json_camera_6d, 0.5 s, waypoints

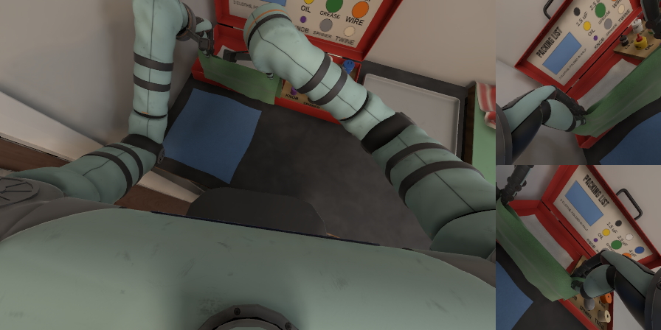R 60 -233 498, 1 31 95, 35 -89 29, 1, tips 11 39 101, 19 48 106, 4 55 105. L -107 -304 521, 1 30 95, -34 90 -28, 0, tips 10 -38 103, 19 -43 106, 4 -53 104. Base. Head 8 66. Camera 547, -1 -29 -96
{"right": {"position": [0.060, -0.233, 0.498], "rotation": [-0.938, -0.325, 0.117, 0.345, -0.894, 0.286], "gripper": 0.001, "thumb": [0.011, 0.039, 0.101], "index": [0.019, 0.048, 0.106], "middle": [0.004, 0.055, 0.105]}, "left": {"position": [-0.107, -0.304, 0.521], "rotation": [0.939, 0.323, -0.118, -0.344, 0.896, -0.281], "gripper": 0.000, "thumb": [0.010, -0.038, 0.103], "index": [0.019, -0.043, 0.106], "middle": [0.004, -0.053, 0.104]}, "base": [0.000, 0.000, 0.000], "head": [0.140, 1.151]}

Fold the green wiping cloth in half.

{"right": {"position": [0.063, -0.229, 0.494], "rotation": [-0.939, -0.326, 0.112, 0.345, -0.895, 0.283], "gripper": 0.000, "thumb": [0.016, 0.061, 0.089], "index": [0.016, 0.026, 0.094], "middle": [0.004, 0.045, 0.101]}, "left": {"position": [-0.104, -0.300, 0.516], "rotation": [0.939, 0.325, -0.113, -0.344, 0.897, -0.277], "gripper": 0.000, "thumb": [0.017, -0.066, 0.087], "index": [0.015, -0.020, 0.093], "middle": [0.004, -0.045, 0.101]}, "base": [-0.085, -0.067, 0.000], "head": [0.140, 1.151]}
